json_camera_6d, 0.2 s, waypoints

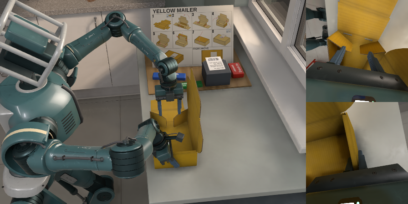R 86 230 1327, 48 66 58, 6 63 -77, 9. L 70 40 1459, 6 85 53, 100 -9 3, 67. Base. Camera 1056, -5 -76 -64
{"right": {"position": [0.086, 0.230, 1.327], "rotation": [0.874, -0.407, -0.266, 0.061, 0.634, -0.771], "gripper": 0.009}, "left": {"position": [0.070, 0.040, 1.459], "rotation": [-0.073, -0.527, 0.847, 0.995, -0.091, 0.029], "gripper": 0.067}, "base": [0.000, 0.000, 0.000]}

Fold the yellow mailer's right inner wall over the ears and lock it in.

{"right": {"position": [0.086, 0.238, 1.335], "rotation": [0.873, -0.415, -0.257, 0.071, 0.629, -0.774], "gripper": 0.009}, "left": {"position": [0.070, 0.043, 1.461], "rotation": [-0.070, -0.526, 0.847, 0.996, -0.083, 0.031], "gripper": 0.067}, "base": [0.000, 0.000, 0.000]}
